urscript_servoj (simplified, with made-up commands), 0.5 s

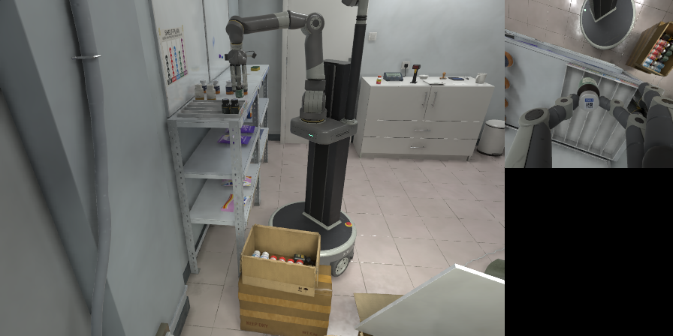R joints -39 -10 -66 100 -49 103 -117, 373 -271 1235, -7 -10 -99, 50 86 -12, 30, tips 0 -28 176, 30 95 176, 0 26 178, -30 95 176. Torso joints 740. Base. Camera 1325 1140 1577, -53 -72 -46, -80 60 -3
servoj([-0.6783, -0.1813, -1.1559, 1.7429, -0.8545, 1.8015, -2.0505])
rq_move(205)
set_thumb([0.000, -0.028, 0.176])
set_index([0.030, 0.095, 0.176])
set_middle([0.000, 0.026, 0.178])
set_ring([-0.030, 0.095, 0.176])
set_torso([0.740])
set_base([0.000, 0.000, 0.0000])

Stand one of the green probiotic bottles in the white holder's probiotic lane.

servoj([-0.6119, -0.1242, -1.1465, 1.8105, -0.7538, 1.6867, -2.0344])
rq_move(230)
set_thumb([0.000, -0.020, 0.174])
set_middle([0.000, 0.013, 0.174])
set_base([0.000, 0.000, 0.0001])
